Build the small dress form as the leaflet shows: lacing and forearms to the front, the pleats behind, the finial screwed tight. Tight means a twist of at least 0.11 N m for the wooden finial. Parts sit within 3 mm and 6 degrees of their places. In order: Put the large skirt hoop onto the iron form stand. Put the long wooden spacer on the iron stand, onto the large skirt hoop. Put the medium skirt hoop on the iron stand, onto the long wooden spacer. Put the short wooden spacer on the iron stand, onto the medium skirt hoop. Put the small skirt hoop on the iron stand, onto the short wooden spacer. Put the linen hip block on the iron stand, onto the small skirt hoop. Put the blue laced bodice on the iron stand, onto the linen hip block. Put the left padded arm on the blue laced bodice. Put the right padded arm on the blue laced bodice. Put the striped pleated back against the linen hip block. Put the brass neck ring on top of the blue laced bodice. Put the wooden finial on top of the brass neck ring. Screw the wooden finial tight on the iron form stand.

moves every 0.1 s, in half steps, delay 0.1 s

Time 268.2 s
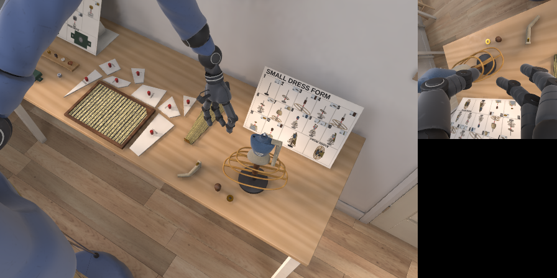C558 R512763426517589458438543566054t500474676i515571678m485528678e452582437

R462598527497484536500e540598533
R467596524497484536500
R472594516497484536500
R477590509497484536500
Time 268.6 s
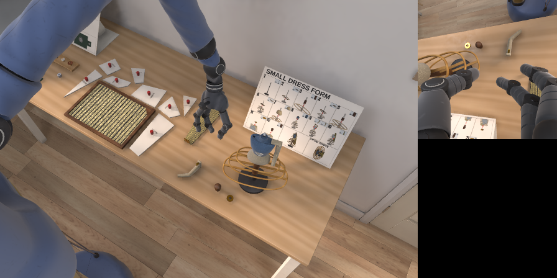C558 R504783432499590456422527556054t500474676i515571678m485528678e459600443

R480582501497486536500
R482574496497486536500
R483564490497488536500
R486556486497490536500
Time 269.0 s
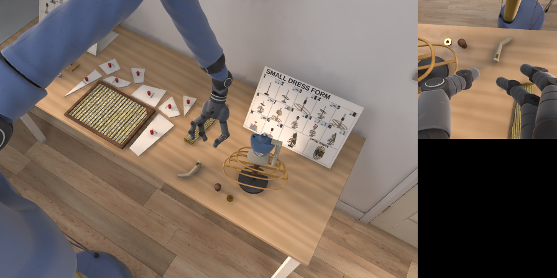C558 R499801433481586452412506547054t500474676i515571678m485528678e466619447

R488544484498492532500
R488536482500492528500
R492524487501494522500
R493516489500496516500
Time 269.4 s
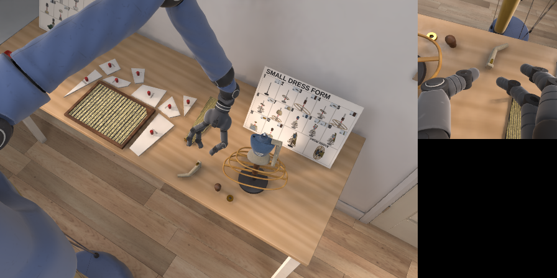C558 R497810430465579449410487541054t500474676i515571678m485528678e469635449

R495506493499498510500
R496500498
hold
R498498498
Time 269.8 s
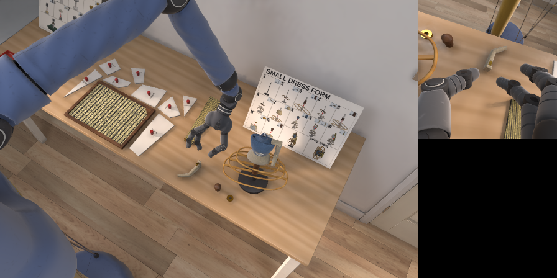C558 R496811429461576448410481540054t500474676i515571678m485528678e470640449

R498500498
R493510491
R488520486502502500500
R484528482
R482530480
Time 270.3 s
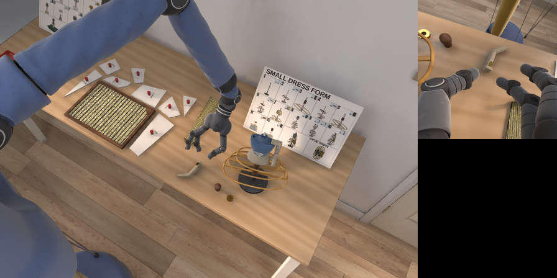C558 R495814428461576449410481540054t500474676i515571678m485528678e470642449

R483528478
R484524480
R488520484
R490514487
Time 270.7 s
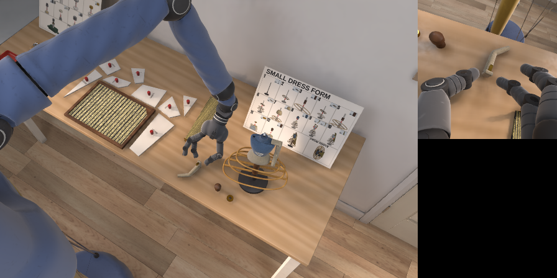C558 R491820424460576449411481541054t500474676i515571678m485528678e471647449

R493510489
R493508491
hold
hold
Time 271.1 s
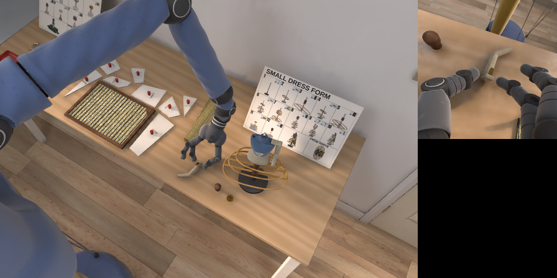C558 R490823422461577449411481541054t500474676i515571678m485528678e471649449

hold
hold
Rt500509500m500488500
Rt500510500m500490501
Rm500489500
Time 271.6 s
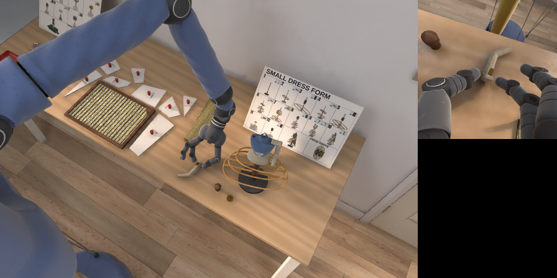C558 R490823422461577449411481541048t500477676i515571678m485524678e471649449

Rm500491499
Rt500502500m500491499
Rt500503500m500487498
Rt500505500m500487498
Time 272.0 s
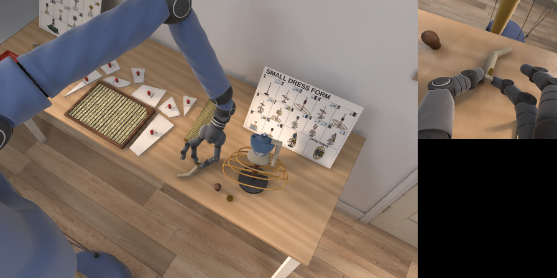C558 R490823422461577449411481540040t500482677i515571678m485517679e471649449

Rt500508499m500486496
Rt500511498m500484494
Rt500513496m500483492
R498500498t500514495
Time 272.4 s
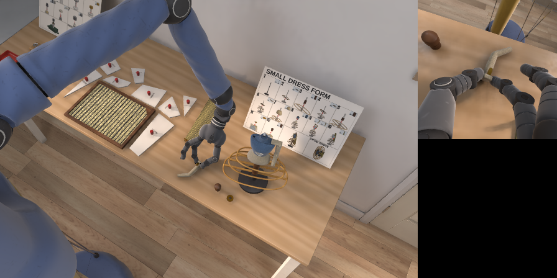C558 R490823422461577449411481540038t500482678i515571678m485515680e471649449

hold
R500496498
R502480502
R505458509
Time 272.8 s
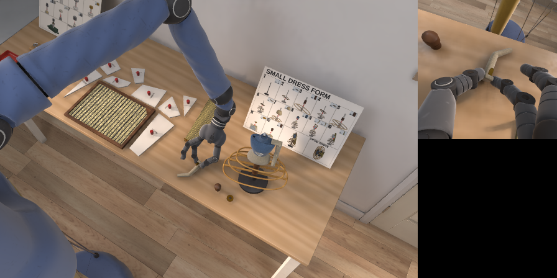C558 R490823422461577449411481540037t500484678i515571678m485516680e471649449

R509428511
R507406509
R505392507
R500386502500500500500
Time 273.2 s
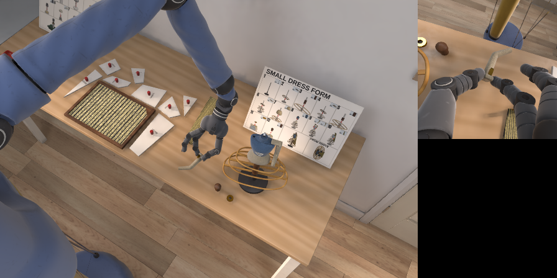C558 R492808424461577450410481540037t500484678i515571678m485516680e470637448

R498384498
R498382498
R498384500
R498384500
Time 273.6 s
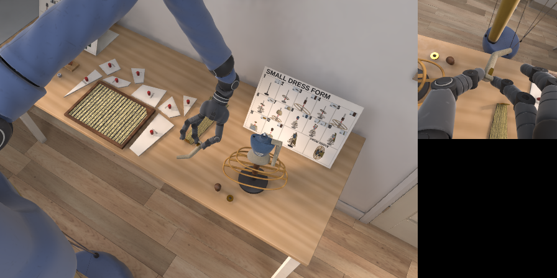C558 R492784424462578450410481540037t500484678i515571678m485516680e466615445

R498388498
R500394498
R498408500
R498428500
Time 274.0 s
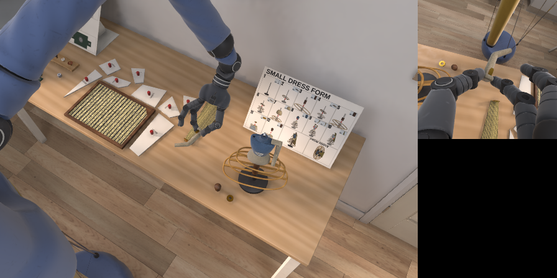C558 R492762424462578450410481540037t500484678i515571678m485516680e459596441

R498460498
R500486498
hold
hold
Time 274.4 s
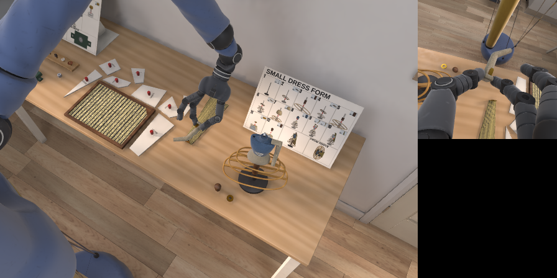C558 R491755424461577450410481540037t500484678i515571678m485516680e455589440

hold
hold
R499496496
R499496496
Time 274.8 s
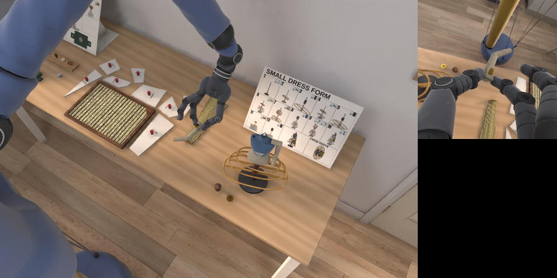C558 R491755424461577449410481540037t500484678i515571678m485516680e455589440

hold
hold
B500500499
B498503492
B495510478
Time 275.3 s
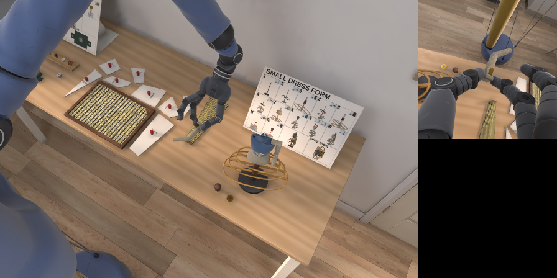C558 R492755424461577449411481541037t500484678i515571678m485516680e455589440

B492517461
B489522447
B487527437
B485530430
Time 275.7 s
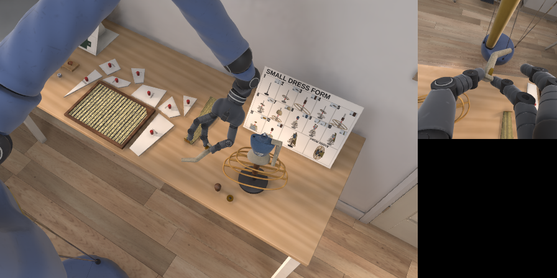C558 R502755396455577454416481551037t500484678i515571678m485516680e466588420

B485532426
B485531428
B486528434
R498496502 B488524444
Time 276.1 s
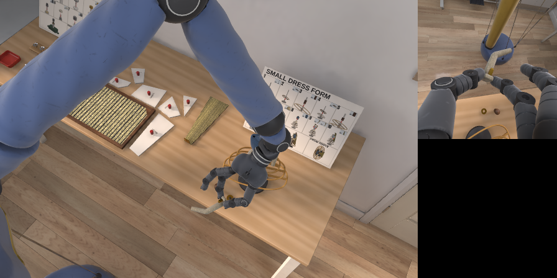C558 R512755347446577465429481567037t500484678i515571678m485516680e482588379

B491518457
B494511473
hold
hold
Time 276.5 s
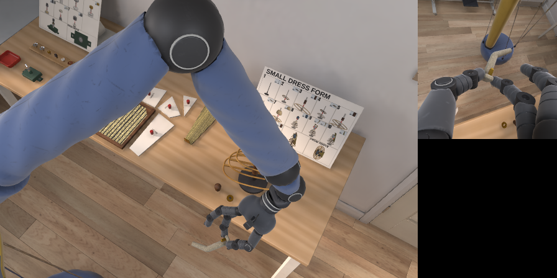C558 R514754320443577471436481575037t500484678i515571678m485516680e488589351

hold
hold
hold
hold
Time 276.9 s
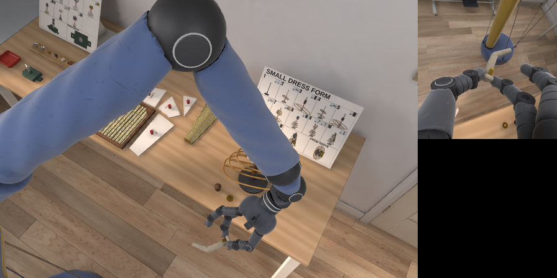C558 R514755321443577471436481575037t500484678i515571678m485516680e488589350

hold
hold
R499494508506494501500
R500490518514490504500
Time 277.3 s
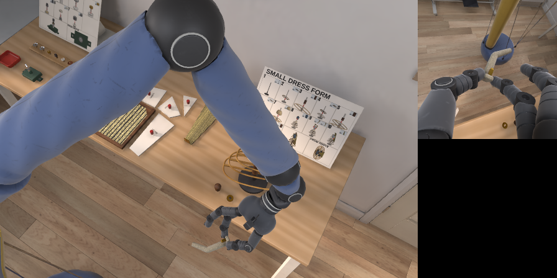C558 R514755321443577471436481574037t500484678i515571678m485516680e488588351

R500486528522484505500
R502484534525480507500
R503482537529478508500
R505482539529478508500
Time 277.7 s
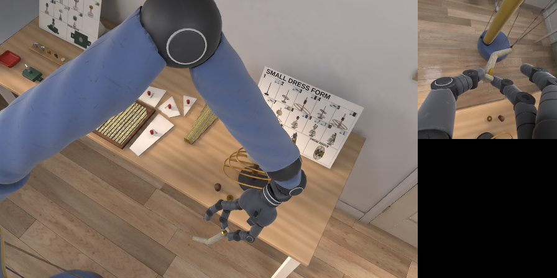C558 R514752328443579476428467562037t500484678i515571678m485516680e486586350

R505482539529478508500
R503484541529476508500
R503484539529476506500
R503482539529476506500
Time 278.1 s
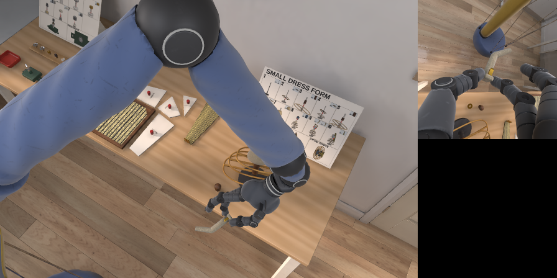C558 R516749337443580483422453540037t500484678i515571678m485516680e485583348

R503482539529476506500
R505482541529476506500
R505482541529476506500
R505482541529478506500
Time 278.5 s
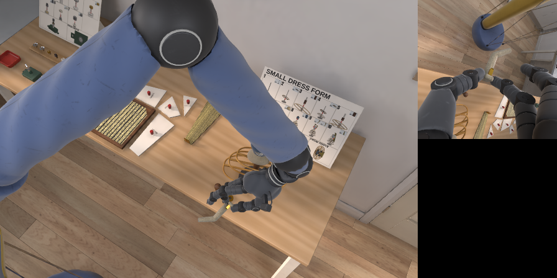C558 R517746345442581489419444515037t500484678i515571678m485516680e485581346

R505482541529478506500
R505482541529476506500
R505484539529476506500
R505484539529476506500
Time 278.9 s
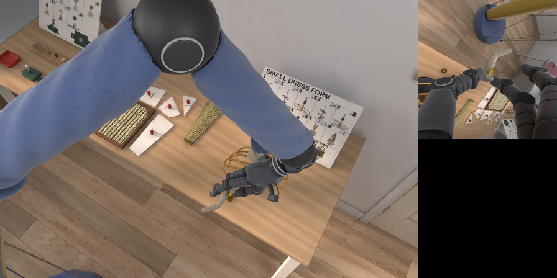C558 R519743354440580495421440488037t500484678i515571678m485516680e485581343

R505484541530476504500
R505482543530478504500
R505482541532478504500
R505484541532478504500
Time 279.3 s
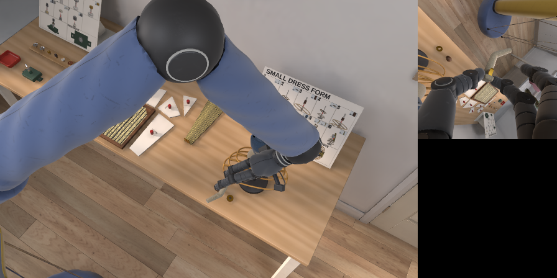C558 R520740363438579501427443463037t500484678i515571678m485516680e487582340

R507486541532476504500
R506486543530476504500
R506488543530478502500
R506488543532478502500
